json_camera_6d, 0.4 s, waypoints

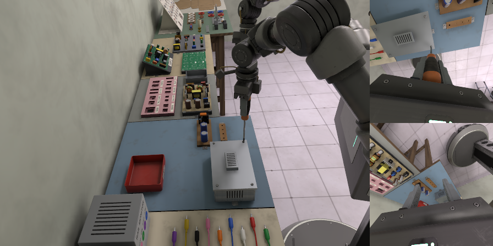R 257 -269 1207, -4 94 33, 92 16 -36, 55. L 205 -47 947, 10 79 61, 44 -58 68, 29. Camera 782, -10 -79 -61
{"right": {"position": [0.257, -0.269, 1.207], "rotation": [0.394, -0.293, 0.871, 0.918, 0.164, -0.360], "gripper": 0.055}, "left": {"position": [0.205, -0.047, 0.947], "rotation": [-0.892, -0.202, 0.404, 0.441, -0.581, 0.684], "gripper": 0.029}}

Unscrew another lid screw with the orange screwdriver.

{"right": {"position": [0.257, -0.269, 1.207], "rotation": [0.394, -0.294, 0.871, 0.918, 0.164, -0.360], "gripper": 0.055}, "left": {"position": [0.205, -0.046, 0.946], "rotation": [-0.166, -0.595, 0.786, 0.982, -0.173, 0.076], "gripper": 0.000}}
